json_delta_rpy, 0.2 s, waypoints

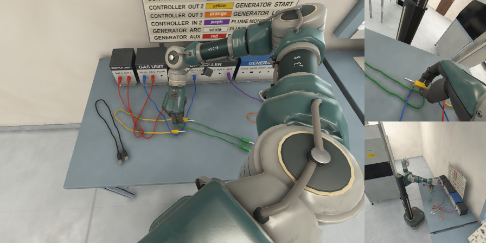R 377 -245 872, -12 -4 -99, -59 81 4, 8, tips 15 34 124, 24 58 125, 6 56 125, -10 43 56, -22 41 51. Base. Head -37 60. Camera 106 -45 1440, 39 -30 -87, -61 -79 0

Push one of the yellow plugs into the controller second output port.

{"arm": {"position": {"x": 1.3, "y": -10.4, "z": 24.3}, "rotation": {"roll": 0.1, "pitch": 0.0, "yaw": 5.7}, "grip": 0.00, "thumb": {"thumb_x": 2.3, "thumb_y": 17.1, "thumb_z": -6.2}, "index": {"index_x": -1.5, "index_y": -7.0, "index_z": -2.3}, "middle": {"middle_x": -0.3, "middle_y": -7.2, "middle_z": -3.3}, "ring": {"ring_x": -0.1, "ring_y": 0.3, "ring_z": -0.2}, "little": {"little_x": 0.4, "little_y": 0.0, "little_z": 0.0}}, "base": {"forward": 0.7, "left": 0.2, "turn_left": 0.0}, "head": {"pan": 0.1, "tilt": 0.0}}
